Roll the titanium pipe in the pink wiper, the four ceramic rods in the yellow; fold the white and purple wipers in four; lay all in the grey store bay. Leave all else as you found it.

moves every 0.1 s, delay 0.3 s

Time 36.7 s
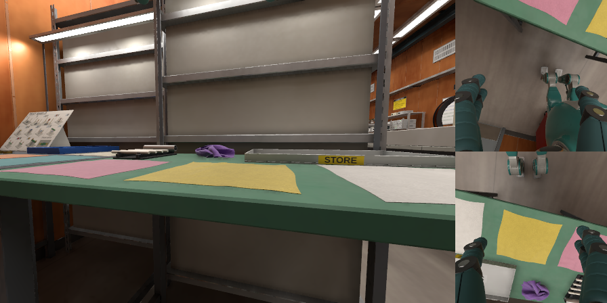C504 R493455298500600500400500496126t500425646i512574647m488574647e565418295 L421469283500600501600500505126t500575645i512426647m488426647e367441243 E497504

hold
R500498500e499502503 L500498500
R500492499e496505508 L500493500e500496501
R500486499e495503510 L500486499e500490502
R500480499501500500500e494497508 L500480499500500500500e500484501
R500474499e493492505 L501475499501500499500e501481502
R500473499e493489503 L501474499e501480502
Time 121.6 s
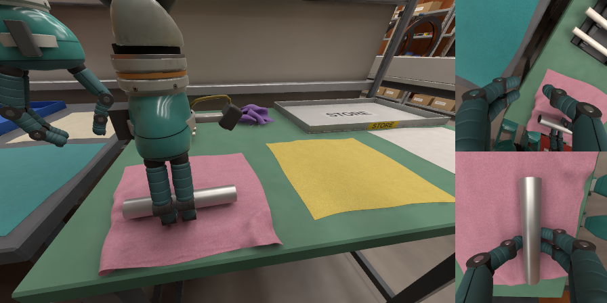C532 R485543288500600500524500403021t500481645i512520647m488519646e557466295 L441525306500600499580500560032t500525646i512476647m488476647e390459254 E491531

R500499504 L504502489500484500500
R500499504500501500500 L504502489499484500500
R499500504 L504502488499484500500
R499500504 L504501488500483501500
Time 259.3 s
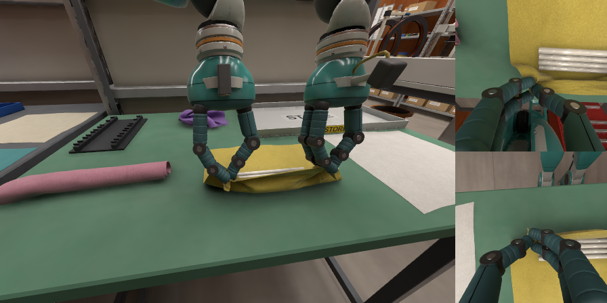C532 R541539304505594466401501487000t500495646i512504647m488506648e598456287 L498538299505594467599499513000t500509645i512497646m488497646e434470279 E491531

R499506514494500499500 L498506514494500500500
R499507513495500498500e481509508 L498507513495500500500
R499507513495500498500e480509507 L498508513495500499500
R498508513496500499500e482512506 L498509513496500499500
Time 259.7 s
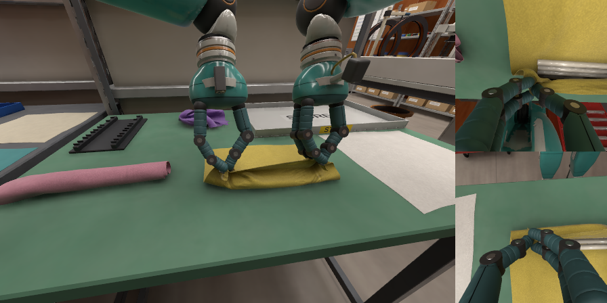C532 R540539311506590456401500487000t500495646i512504647m488506648e590461291 L497539305507590456599499513000t500509645i512497646m488498646e442474279 E491531

R499509512497500500500e485512504 L499508512497500500500
R500508509 L499508509
R500506505499500499500 L499505505499500500500
hold
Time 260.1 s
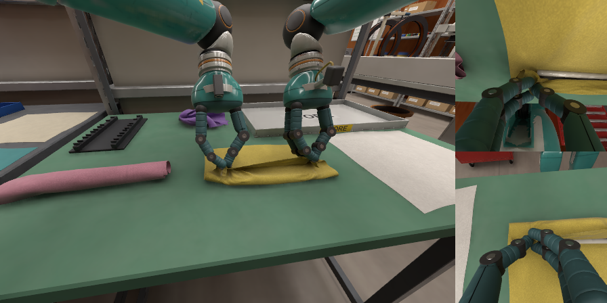C532 R540542316508586449401501487000t500495646i512504647m488506648e582465294 L496542311508586449599499513000t500509645i512497646m488498646e454479278 E491531

R499501501500500500500
R500500501 L499501501
Le498500501
Le496500502
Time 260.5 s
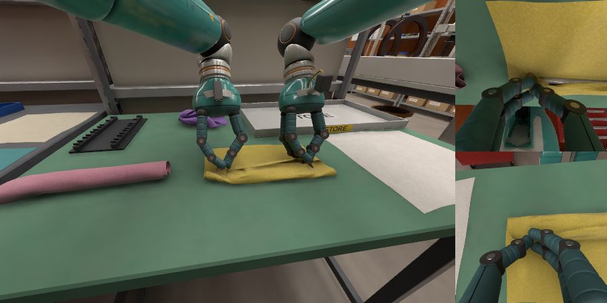C532 R539545319508585447401501487000t500495646i512504647m488506648e578469295 L496545313508585447599499513000t500509645i512497646m488498646e467482275 E491531

Lt500491496i500507497m500507497e498500501
Rt500509496i500493497m500490496 Lt500492496i500506497m500506497e500500500
Rt500508497i500494498m500492497 Lt500495498i500503499m500504499e500500499
hold
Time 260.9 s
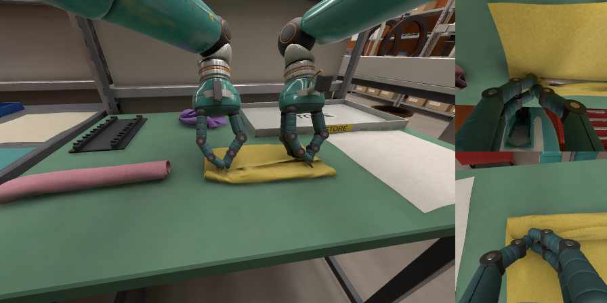C532 R539545319508585447401501487000t500495646i512504647m488506648e579469295 L496545314507585447599500513000t500509645i512497646m488498646e467481275 E491531

hold
Ri500494497m500491496 Lm500504498
Rt500508496
hold
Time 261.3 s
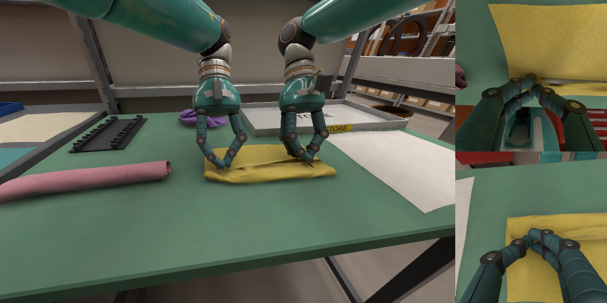C532 R539545319508585448401501487000t500495646i512504647m488506648e579468295 L496545314507585448599500513000t500509646i512497646m488497647e467481275 E491531

Rt500502497i500499498m500497497 Lt500499498i500498499m500498499
R500499500t500491499i500510499m500508498 L500500500t500508500i500489500m500488500
Rt500483500i500517500m500515499 Lt500513500i500482500m500482500
Rt500482500i500518500m500516500 Lt500513501m500483501
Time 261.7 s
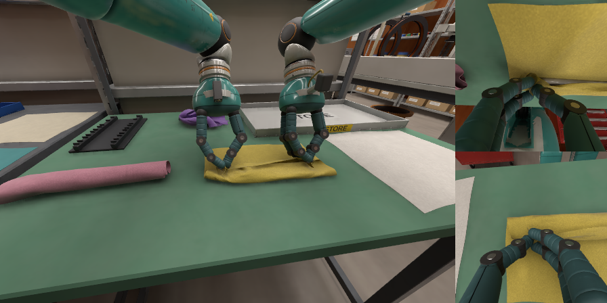C532 R540545319508585447401501487000t500495646i512504647m488506648e579468295 L496545314507585447599500513000t500509646i512497647m488497647e467481275 E491531

Rt500488500i500512500m500511500 Lt500510500m500489500
Rt500496500i500505500m500505500 Lt500504500
hold
hold
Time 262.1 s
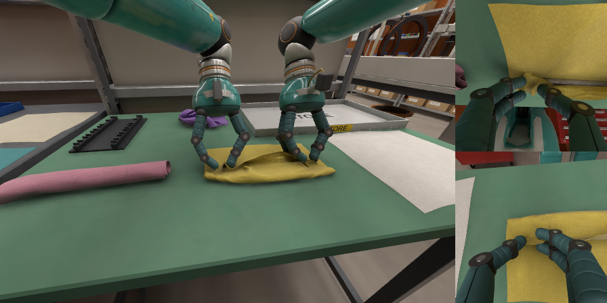C532 R540544319508585447401501487023t500479645i512519646m488519647e579468295 L496545314507585447599500513023t500521646i512481646m488481647e467481275 E491531

R500500501 L500499500e504500498
R500499501 Le507500497
R501499501 L499499501
R503499502 L497499501e497499501
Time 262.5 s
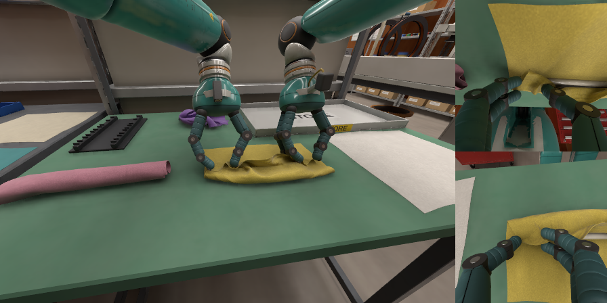C532 R540544319508585447401501487028t500477645i512522646m488522646e579468295 L496544314507585448599500513028t500524645i512478646m488478646e467481275 E491531

R503499503 L496499502e493499503
R503499504 L496498502e495499502
R503499504 L498499501e499500500
R502498505 L499499501e502500499
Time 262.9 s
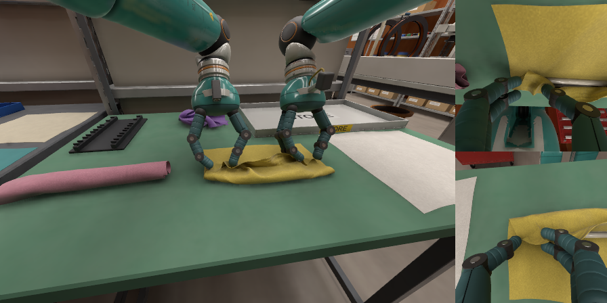C532 R540544320508585447401501487028t500477645i512522646m488522646e578468295 L495544314507585447599500513029t500524645i512478646m488478646e468481275 E491531

Le502500499
L500500500
Le500499499
hold
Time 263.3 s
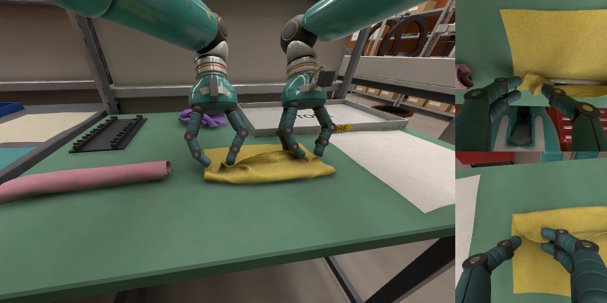C532 R541543322508585447401501487028t500477645i512522646m488522646e578468295 L494544314507585447599500513029t500524645i512478646m488478646e467481275 E491531

hold
hold
hold
hold
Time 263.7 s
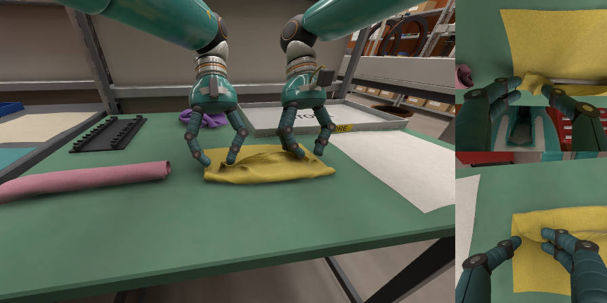C532 R541543322508585448401501487028t500477645i512522646m488522646e578468295 L494544314507585447599500513029t500524645i512478646m488478646e468481275 E491531

hold
R500497501502500501500 L500498502503500500500
R500494502505500501500 L499494502506500501500
R500490502509500501500 L498489501509499501500e452484509
R500489501512500502500 L499488500511499501500
R501489500513500502500 L500489500513500501500
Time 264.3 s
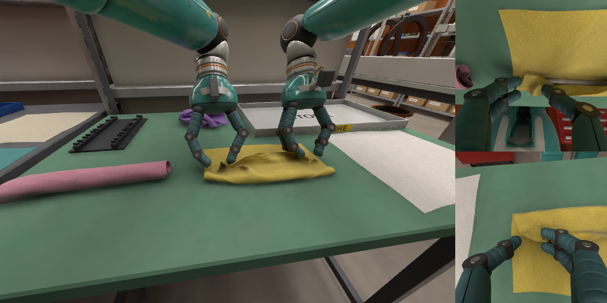C532 R541543322507586449401501487028t500477645i512522646m488522646e580467295 L494543315507586450599500513029t500524645i512478646m488478646e458478278 E491531

R501490499512500502500 L500490499513500502500
R500490499512500502500 L500491499512500502500
R500491499512500502500e517482491 L500491500512500502500
R500493499510500502500 L500494499509500501500
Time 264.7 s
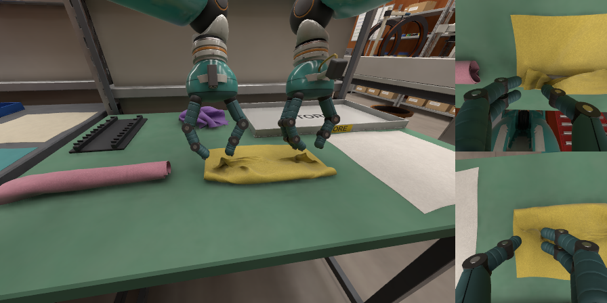C532 R541539323506593463401501487028t500477645i512522646m488522646e587461293 L494539315506593464599499513029t500524645i512478646m488478646e445472279 E491531

R500496499507500501500 L500497499506500501500
R499498500 L500499500503500500500
hold
R500500500 L500500500
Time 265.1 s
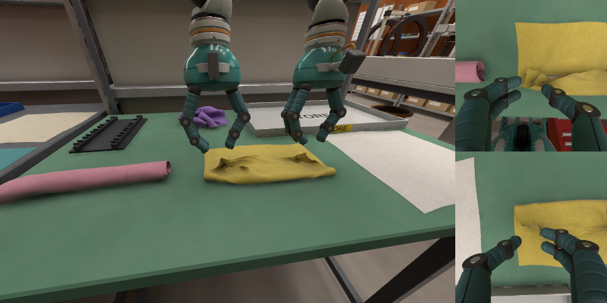C532 R541535323503598480401500487028t500477645i512522646m488522646e594454289 L494535315503598480599499513029t500524645i512478646m488478646e437466279 E491531

hold
R500500500500499501500t500495500i500504500m500504500 Lt500504500i500495500m500496500
R500500500500496501500t500491500i500508500m500508500 L500500499500496501500t500508500i500491500m500492500
R501500499500493501500i500508500m500508500 L500500499500492502500
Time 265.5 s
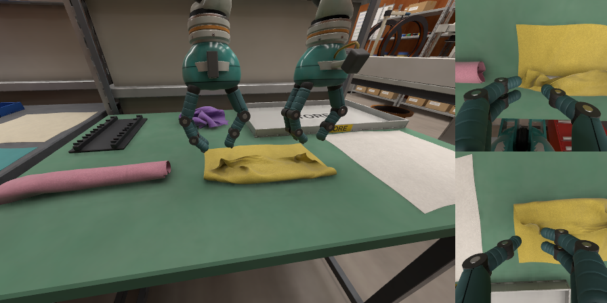C532 R541535323503598482401500487028t500477645i512522646m488522646e595453288 L494535315503598483599499513029t500524645i512478646m488478646e436465279 E491531

R501500498500489502500 L500499499500489503500
R500500498499486503500 L501499498499486503500
R500500497499484503500 L502499497499484503500
R500500497499484503500 L502500497499484503500
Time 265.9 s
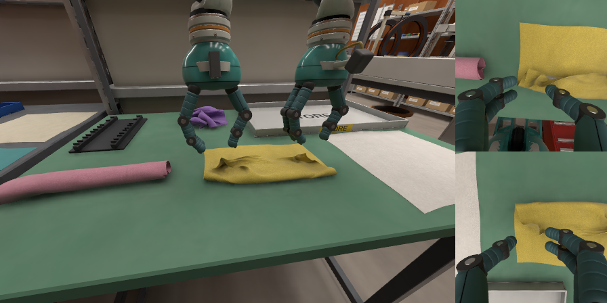C532 R541535322502598482402499479043t500469646i512529646m488529646e595453288 L494535315503599483598501521043t500531645i512471647m488471647e436465279 E491531

R500499497500484503500 L501500497499484503500
R500500496500484503500 L502500497499485503500
R500500496499484503500 L502499497499485503500
R500500496499485503500e500498500 L503499496499484503500
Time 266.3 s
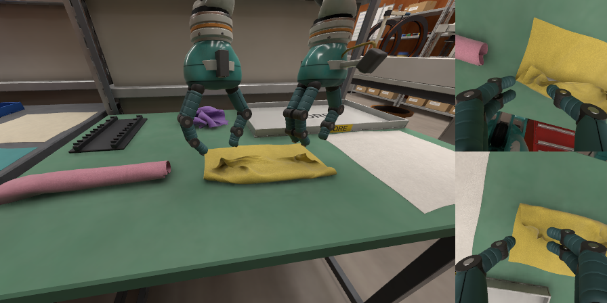C532 R541535321502598482410494457045t500468645i512531646m488531646e596455288 L494535314503598482590505544045t500531645i512470647m488470647e436464279 E491531

R500499495499485502500 L502500496500484503500
R499499495499484502500 L502500495500484503500
R499500495499484503500 L503500495499484503500
R499500495500484503500 L504500496499485503500
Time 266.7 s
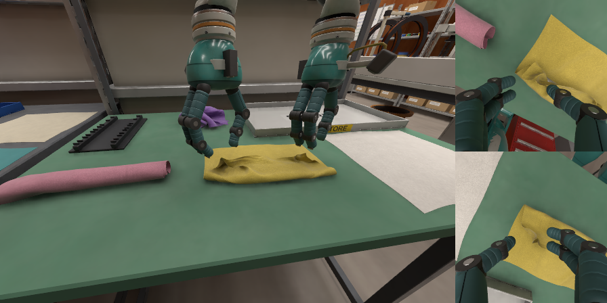C532 R541534319502598481425489435045t500468645i512531646m488531646e597454288 L495535312503598482575510566045t500531645i512470647m488470647e436463279 E491531

R500500494500484503500 L504500496499485503500
R500500494499485503500 L503500495499484503500
R499500494499485503500 L503500495499484503500
R498500494499484503500 L504500495499485503500
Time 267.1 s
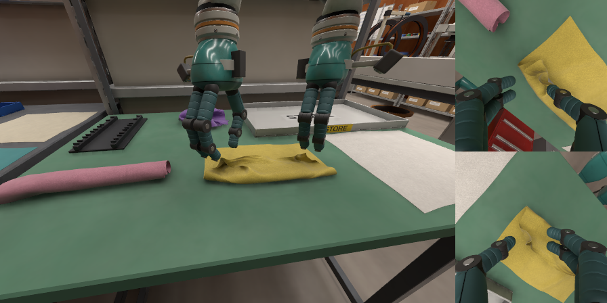C532 R541534317503598481444486418045t500468645i512531646m488531646e599455287 L497534310503598482556514581045t500531645i512470647m488470647e437461279 E491531

R498501493499484503500 L505501494499485503500
R497502492499485503500 L506501494499485503500
R495502491499485503500e499499500 L507502494499484503500
R493502491499484503500e497499501 L508503494499484503500
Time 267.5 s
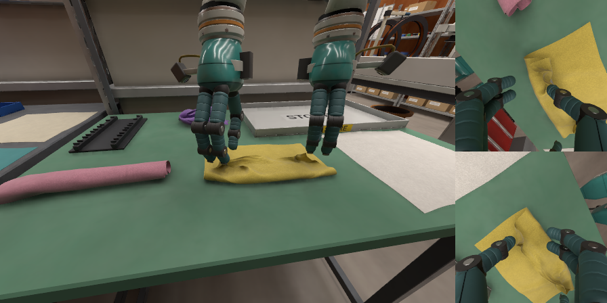C532 R540534314503598481462483409045t500468645i512531646m488531646e599456287 L498535308503598481538517591045t500531645i512470647m488470647e437461279 E491531

R492502491499484503500e498501501 L508503494499485503500
R492504489499485503500e498503502 L509503493499485503500
R492504489499485504500 L510503493499484503500
R492503489499485503500 L509503493499485503500
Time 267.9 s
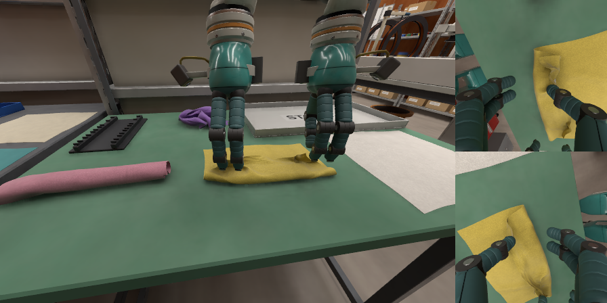C532 R538535310503598480486481403045t500468645i512531646m488531646e599456287 L501536305503598480514519597045t500531645i512470647m488470647e439460279 E491531

R493502492499488502500 L507502494499488503500
R495502494500492502500 L505502496499492502500
R498502497500496501500 L503502499500496501500
hold
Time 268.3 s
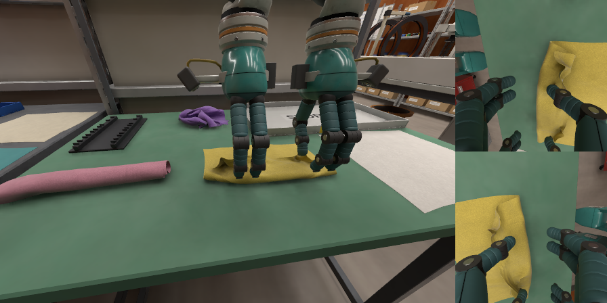C532 R535537306503598479509479403045t500468645i512531646m488531646e598457288 L505537302503598480491521597045t500531645i512470647m488470647e441459279 E491531

R500500500
hold
R500500500 L500500499
R501502500 L499501498
R502505501 L497503498
R503507502 L494506498
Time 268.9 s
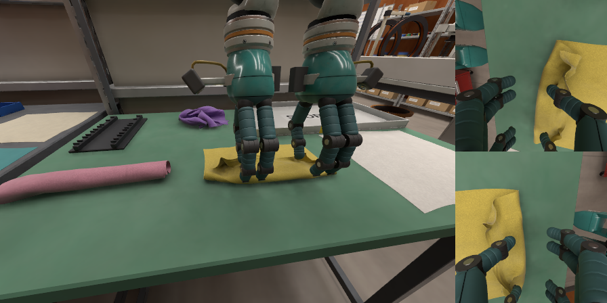C532 R534537304503598479514479403045t500468645i512531646m488531646e598458288 L506537302503598480485521597045t500531645i512470647m488470647e443459279 E491531

R503508503 L492507497
R504507504 L491507497
R505505506 L491506499
R506503508 L492505502
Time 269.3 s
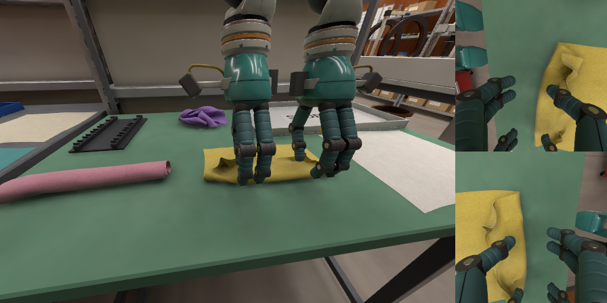C532 R535540305503598479514479403045t500468645i512531646m488531646e598460288 L505539300503598480486521597045t500531645i512470647m488470647e441460279 E491531

R505502509 L492503505
R504501510 L492502508
R504501510 L493501509
R504502509 L494501509
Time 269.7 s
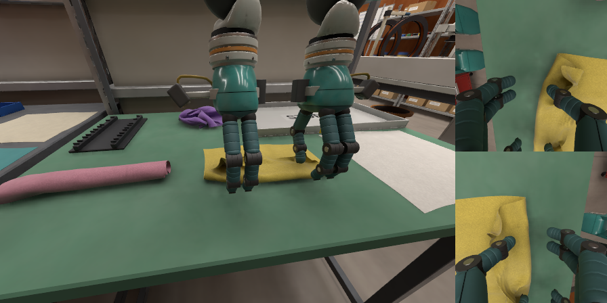C532 R537542308503598479514479403045t500468645i512531646m488531646e598461288 L501542300503598480486521597045t500531645i512470647m488470647e438461279 E491531

R504503509 L495502510
R505504508 L495503509
R505504508 L495503509
R505503508 L494503509
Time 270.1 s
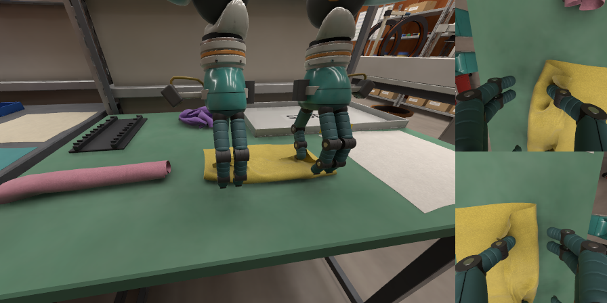C532 R539542312503598479514479403045t500468645i512531646m488531646e598462288 L498542304503598480485521597045t500531645i512470647m488470647e437462279 E491531

R505502509e498499501 L495503509
R505502509e498498500 L495502510
R505501509 L496501510
R505501508 L496501510
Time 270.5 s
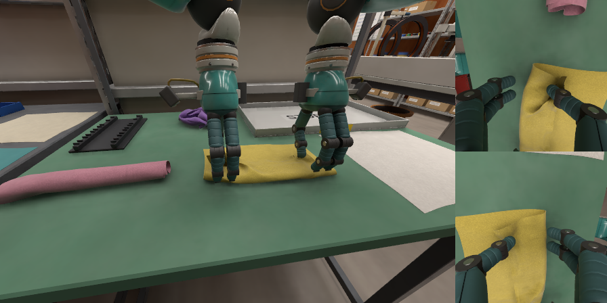C532 R541544315503598479514479403045t500468645i512531646m488531646e598463288 L496543308503598480486521597045t500531645i512470647m488470647e437463279 E491531

R504501508 L496502510
R502497509 L497500511
R500494508 L498499510
R498493506 L499497509
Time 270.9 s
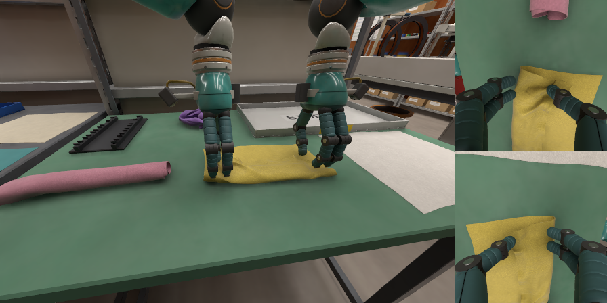C532 R543545319503598479514479403045t500468645i512531646m488531646e597463288 L494544312503598479485521597045t500531645i512470647m488470647e438465279 E491531

R497492504 L500494507
R494493501 L503491505
R492494499 L506491503
R491496497 L508493501
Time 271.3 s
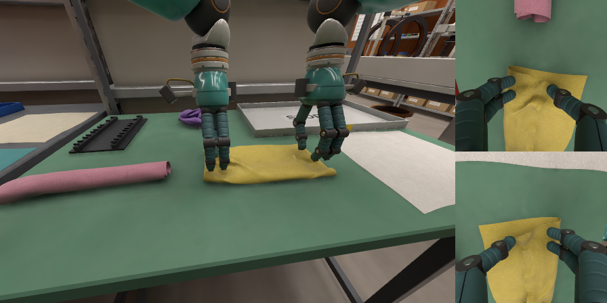C532 R543543322503598479514479403045t500468645i512531646m488531646e596463289 L493544317503598479485521597045t500531645i512470647m488470647e440466279 E491531

R491497497 L509495499
R491498496 L510497497
R491499495 L511498497
R490499495 L511499496
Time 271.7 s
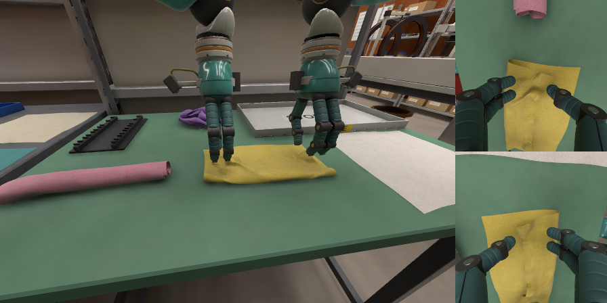C532 R540540322503598479514479403045t500468645i512531646m488531646e594462290 L495540318503598480485521597045t500531645i512470647m488470647e443465279 E491531

R490499495 L510499496
R491499495 L510499495
R492500495 L509499495
R494500495 L507500496
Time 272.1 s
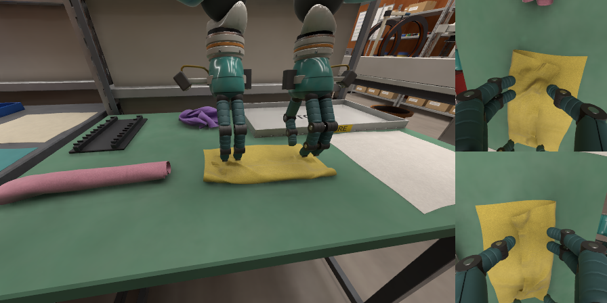C532 R536539320503598479514479403045t500468645i512531646m488531646e593462290 L499539317503598480485521597045t500531645i512470647m488470647e446465279 E491531

R496500496 L505500497
hold
R499500500
hold
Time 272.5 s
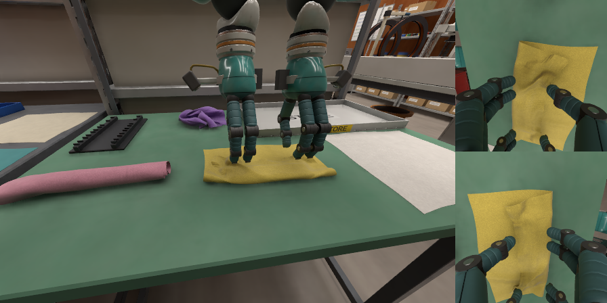C532 R532539318503598479514479403045t500468645i512531646m488531646e591462291 L503539315503598480485520597045t500531645i512470647m488470647e448464279 E491531

hold
hold
R500500501503500501500e502495499 L500500501503500500500
R500501503507500501500 L500501503506500500500
R500501505511500501500 L499501505510500501500
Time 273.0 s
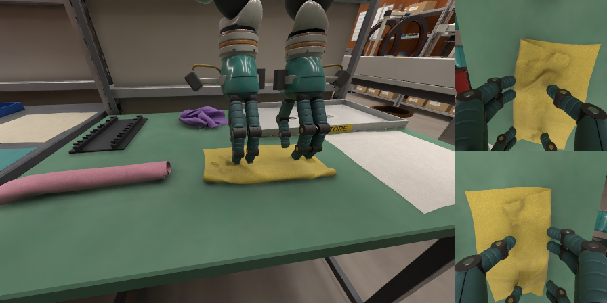C532 R532539318503598479514479403045t500468645i512531646m488531646e591462291 L504539315503598480486520597045t500531645i512470647m488470647e448464279 E491531

R499502505513500502500 L499502506513499502500
R499503504513500502500 L499503506514499502500
R499505503511500502500 L499505505512500502500
R499507503507500501500 L499507504507500502500
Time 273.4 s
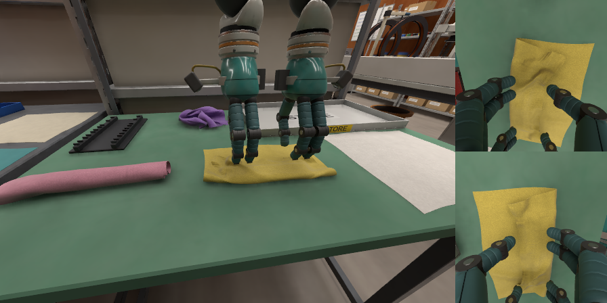C532 R532539319502599489514488402045t500468645i512531646m488531646e593460290 L504539316502599488486512598045t500531645i512470647m488470647e446462279 E491531

R500507503 L500507504
R500506502 L500506502
R500504501 L499505501
hold
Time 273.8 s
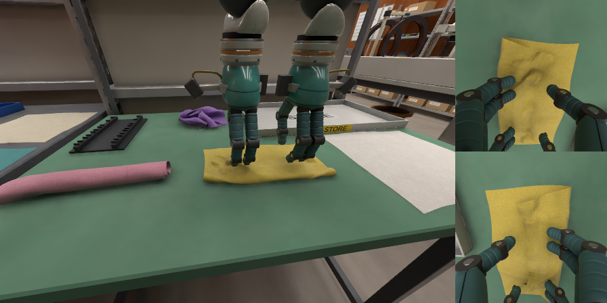C532 R531542321499600505514505401045t500468645i512531646m488531646e596459289 L503541318499600505485495599045t500531645i512470647m488470647e445458279 E491531

R500501499
hold
hold
hold
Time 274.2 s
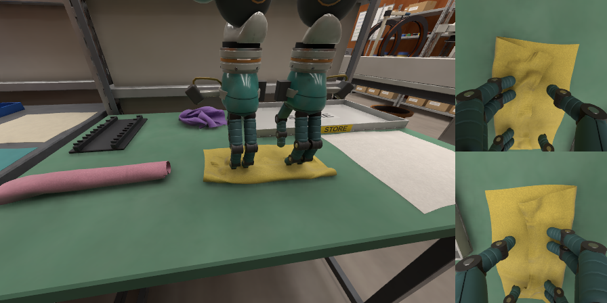C532 R531543322500600505515505401045t500468645i512531646m488531646e596460289 L503543319499600505485495599045t500531645i512470647m488470647e445460279 E491531

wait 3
R500501500 L500501500
L501501499
R500501498 L501501498
R501500497 L501501497
R501500496 L500501496
